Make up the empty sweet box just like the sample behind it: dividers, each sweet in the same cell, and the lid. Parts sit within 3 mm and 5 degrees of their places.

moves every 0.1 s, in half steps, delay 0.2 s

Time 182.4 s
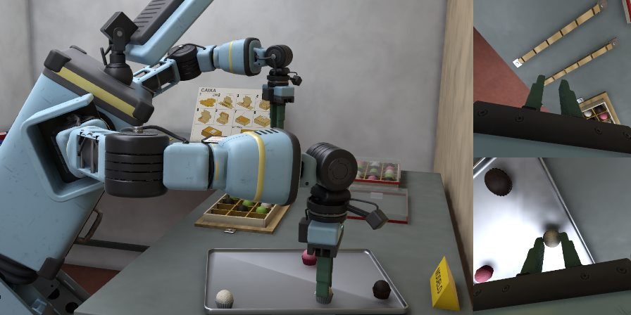C512 R541609480500600500473500404027e465550463 L533575691500600500547500412025e460526717

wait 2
R500490500
R499476502
R495458514
R489448529
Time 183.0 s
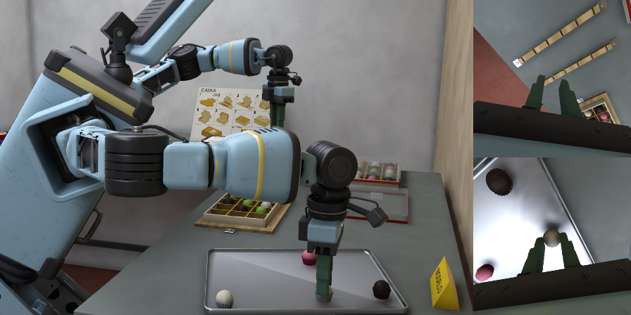C512 R541607480500600500473500404026e465550463 L533575691500600500547500412025e460526717

R479454558
R469464583e499486502
R462476596e502484504
R460480599e505482506
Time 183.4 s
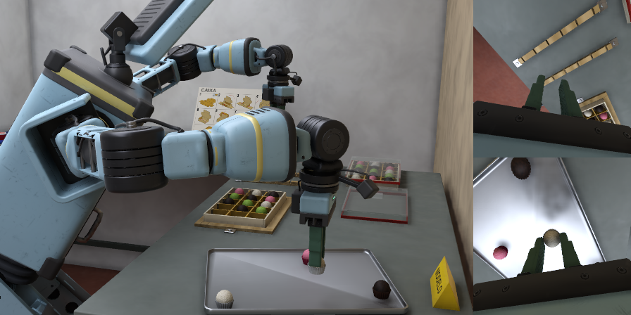C512 R537598490501600500473500404026e464548463 L533575691500600500547500412025e460526717

R461486597
R461488600
R461490600
R461492600
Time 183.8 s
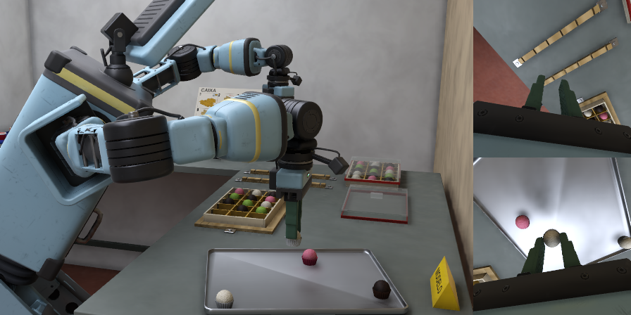C512 R529594511501600500473500404026e466544464 L533575691500600500547500412025e460526717

R461492600
R461494600e540468538
R461496600
R461498600
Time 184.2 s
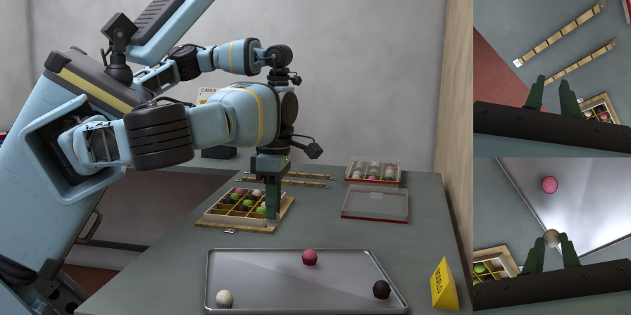C512 R520592533500600500473500404026e473541470 L533575691500600500548500412025e460526717

R461500600
R461500600
R461502600e547470572
R463504598e544468580
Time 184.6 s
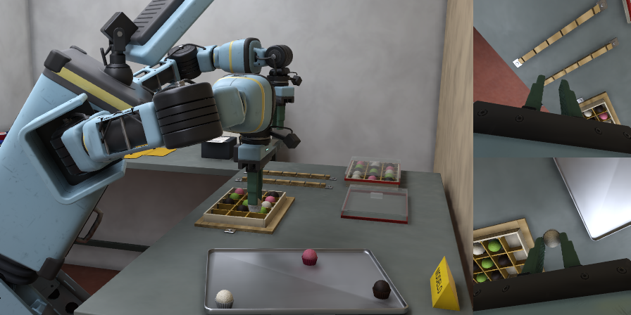C512 R511592555500600500473500404026e483534481 L533575691500600500547500412025e460526717

R460504599
R461508597
R463512598
R465516595
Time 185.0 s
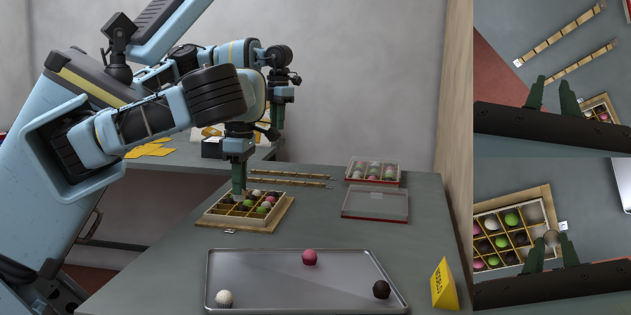C512 R503593577500600500473500404026e493528498 L533575691500600500547500412025e460526717

R471522580e522492584
R477526557
R487526532
R496524512
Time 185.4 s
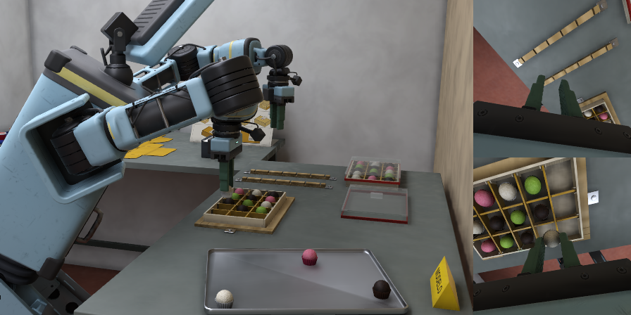C512 R495597595500600500473500404026e500526518 L533575691500600500548500412025e460526717

R500514500
hold
R500500500
hold
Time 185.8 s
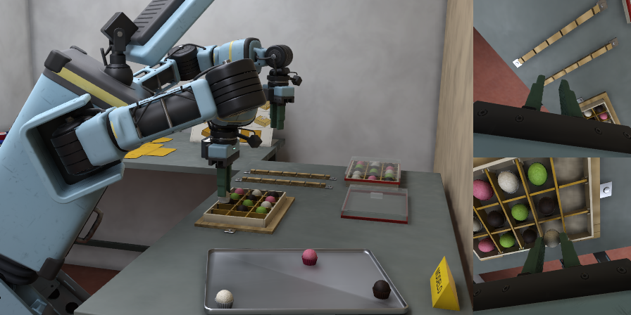C512 R494601598500600501473500404026e502527523 L533575691500600500547500412025e460526717

R500502500
R500506500
R500512500
R500520500
R498526499
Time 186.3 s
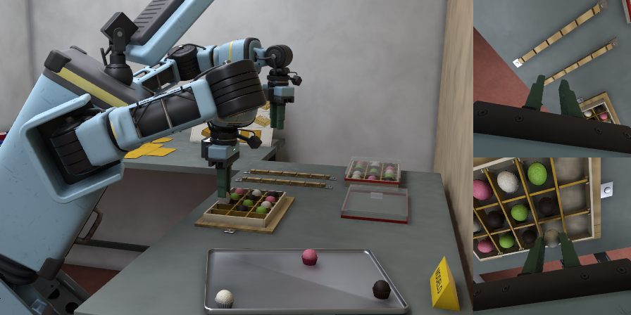C512 R494602598500600501473501404026e502528523 L533575691500600500547500412025e460526717

R498526499
R500522500
R502514501
R500508500500500500505
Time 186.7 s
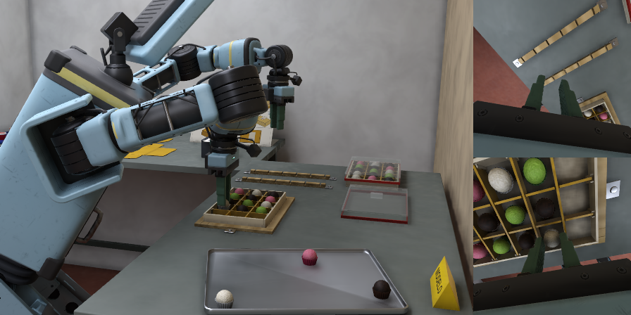C512 R494607598500600501473500404026e503530524 L533575691500600500547500412025e460526717

R500504500
hold
hold
hold
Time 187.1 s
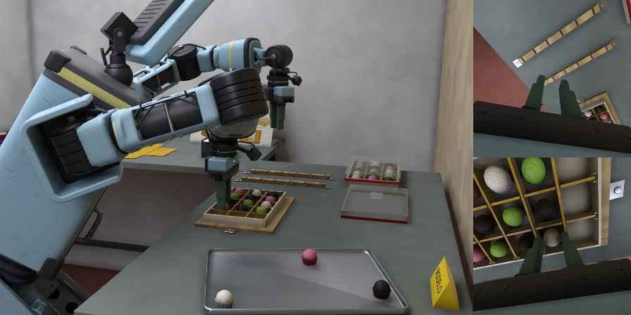C512 R494609598500600501473500404031e503531524 L533575691500600500547500412025e460526717

hold
R500488500
R502474497
R511462481
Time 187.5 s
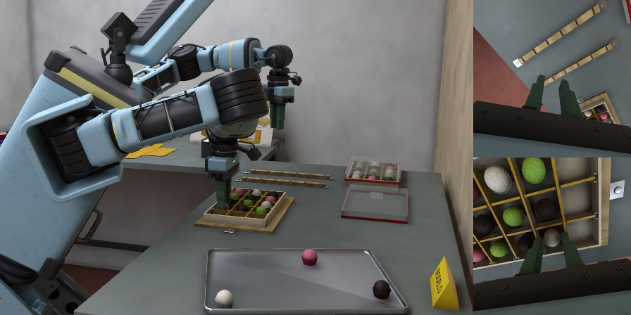C512 R494608598499600501473500404031e504531524 L533575691500600500547500412025e460526717

R525456461500500500504
R540460436
R553470418e472496414
R559478409
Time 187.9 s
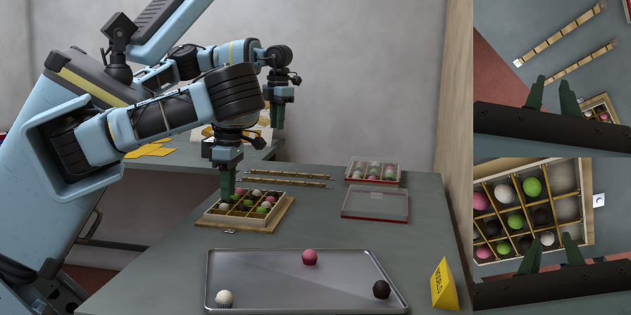C512 R498600592500600501473501404035e501529518 L533575691500600500547500412025e460526717

R559484409
R557488408
R557490408
R560492408e465514441
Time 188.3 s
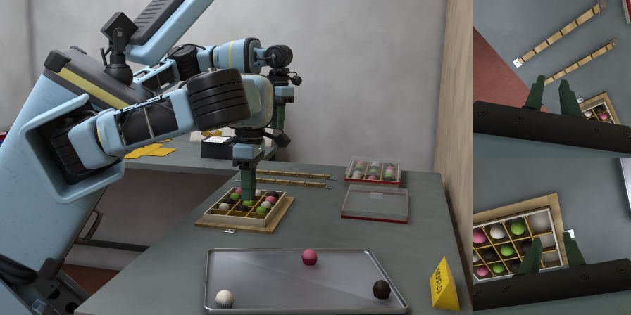C512 R511595573500600501473501404035e495530499 L533575691500600500547500412025e460526717

R560494408e467512450
R559494409
R558496407
R560500408
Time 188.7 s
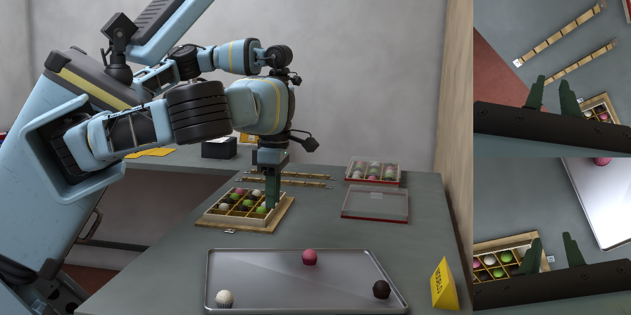C512 R524594552500600501473501404035e487534486 L533575691500600500547500412025e460526717

R560500408
R560502408e485508482
R560502408
R560504408
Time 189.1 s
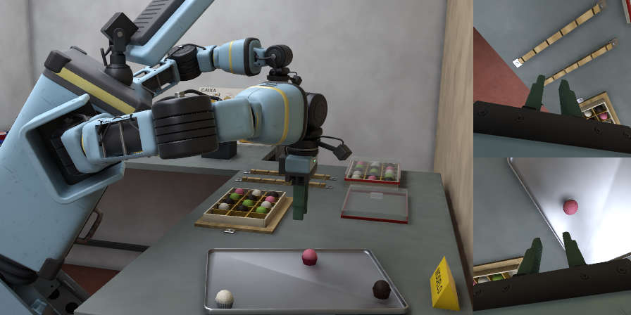C512 R537593532500600501473501404035e482538478 L533575691500600500547500412025e460526717

R560506408
R560508408
R560510408
R559514409
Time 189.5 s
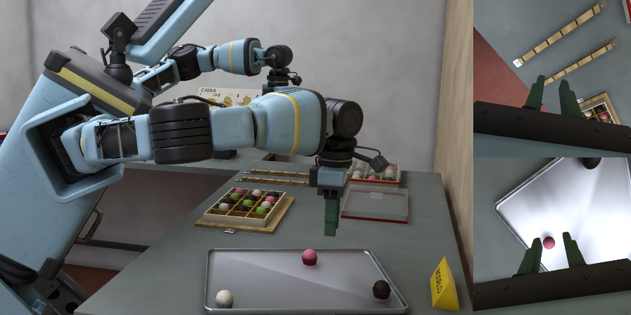C512 R550594512500600501473501404035e481540476 L533575691500600500547500412025e460526717

R557518415
R549524427e529510528
R539528444e526508528
R524526466e519514518
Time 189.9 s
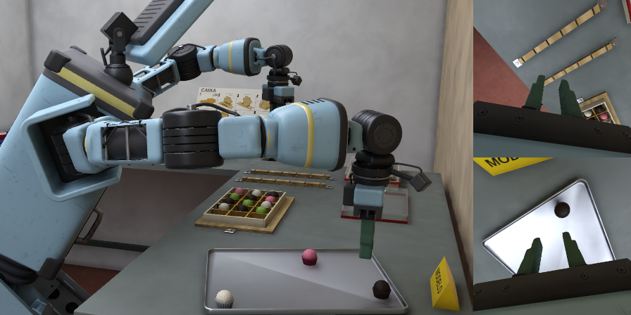C512 R562598492500600501473501404035e485544480 L533575691500600500547500412025e460526717

R513522485e510512510
R505514496
hold
hold
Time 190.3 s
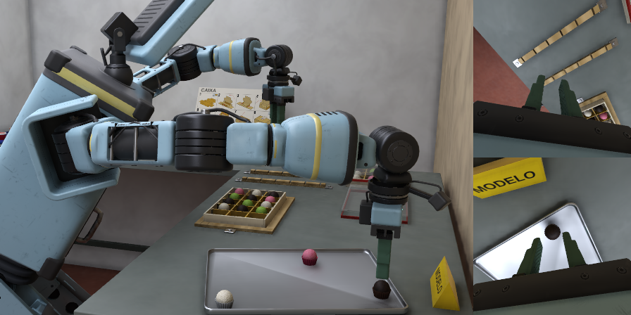C512 R567603486500600500473500404035e489546484 L533575691500600500547500412025e460526717

hold
R500506500
R498516499
R498522499
R500524500
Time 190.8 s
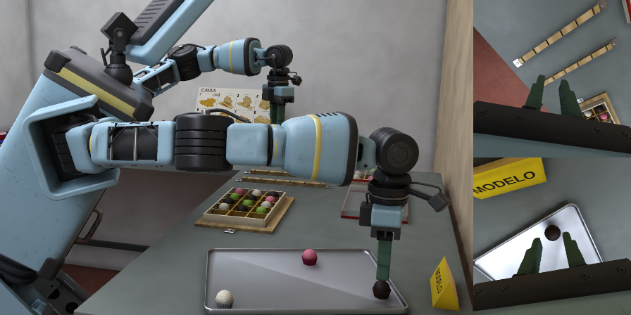C512 R567604486500600500473500404035e489546484 L533575691500600500547500412025e460526717

R499518502
R499512502
hold
hold
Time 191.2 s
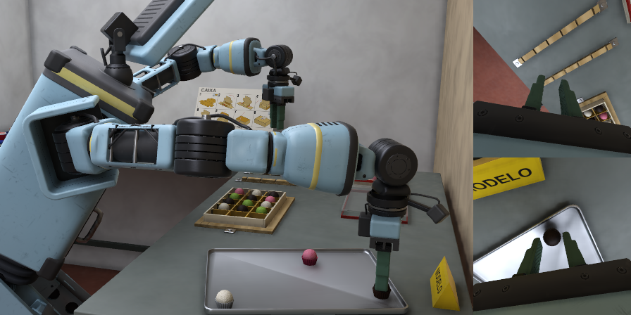C512 R567608486500600500473500404035e489548483 L533575691500600500547500412025e460526717

R502500501500500500497
R502500501500500500496
R500500500
R498500499500500500497
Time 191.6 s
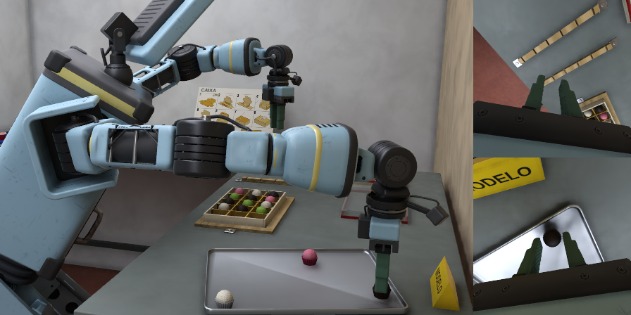C512 R567609486500600500473500404033e489548483 L533575691500600500547500412025e460526717

hold
R500500500500500500497
hold
hold
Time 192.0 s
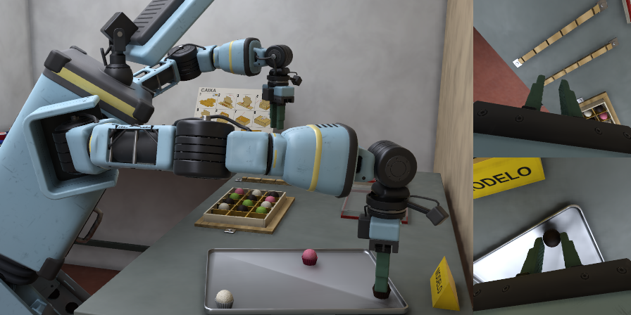C512 R566609486500600500473500404028e489548483 L533575691500600500547500412025e460526717

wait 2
R500490500
R499476502
R496460509
R489450522
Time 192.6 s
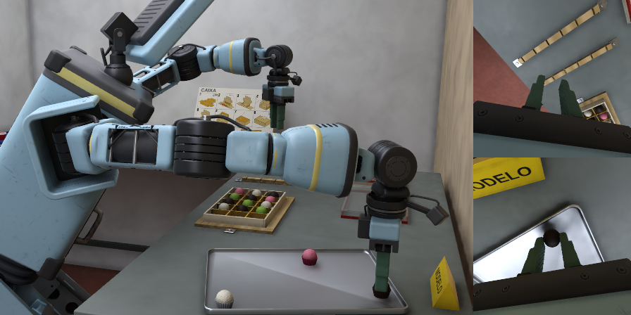C512 R566608486500600500473500404026e489548483 L533575691500600500547500412025e460526717

R475454546
R459464572
R453474584
R451480588
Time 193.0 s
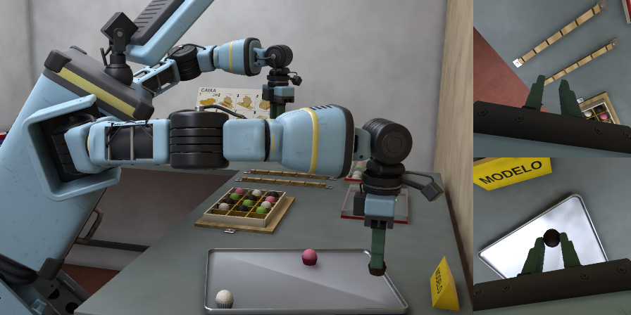C512 R564599491500600500473500404026e487544481 L533575691500600500547500412025e460526717

R450484589e486480492
R451488590
R451490590
R450490592
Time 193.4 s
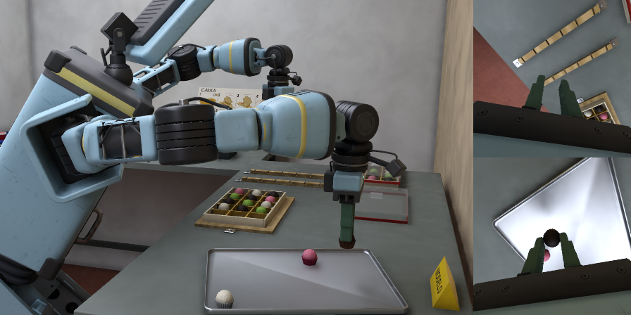C512 R553594510501600500473500404026e482540478 L533575691500600500548500412025e460526717

R448494591
R451496590
R451496590e517482524
R451498590e520476531
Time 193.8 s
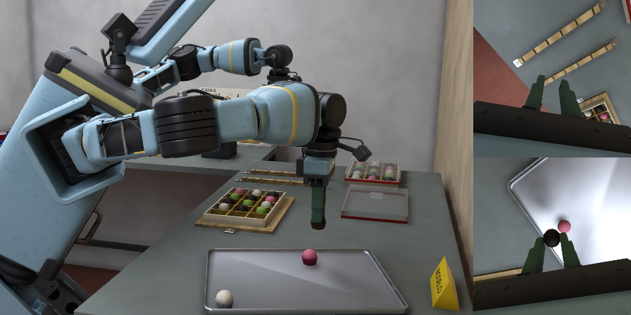C512 R542592530501600500473500404026e483538479 L533575691500600500547500412025e460526717

R452498589e524482536
R450502589e526486540
R450504589e527482546
R451504590e529484552
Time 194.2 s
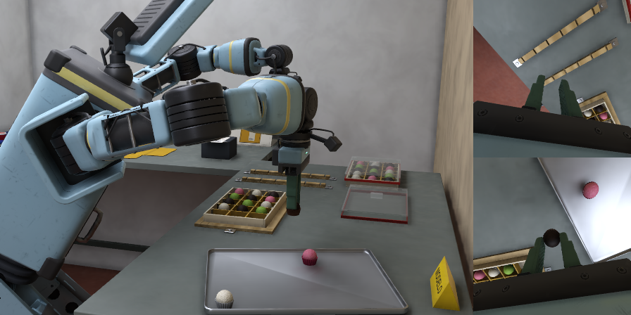C512 R531592549500600500473500404026e487534485 L533575691500600500547500412025e460526717

R452510589e530488555
R454516583
R463520567
R472526551
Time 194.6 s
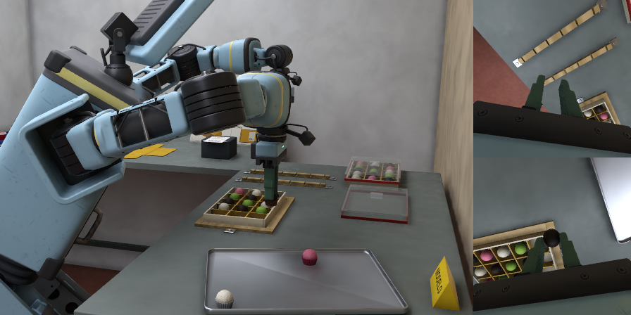C512 R520593569500600500473500404026e494531496 L533575691500600500547500412025e460526717

R485526528
R495522511
R499512502
hold
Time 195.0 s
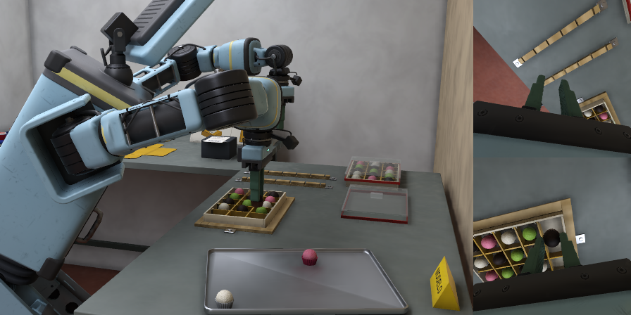C512 R514598580500600500473500404026e498531505 L533575691500600500547500412025e460526717

hold
R501506498
R501514498
R501522498
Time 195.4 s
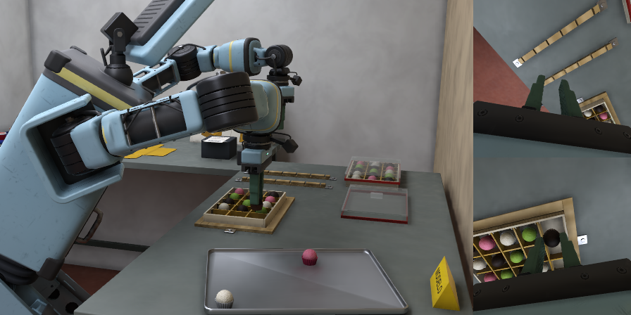C512 R514600580500600501473501404026e498532505 L533575691500600500547500412025e460526717

R500526500
R500524500
R500522500
R500514500
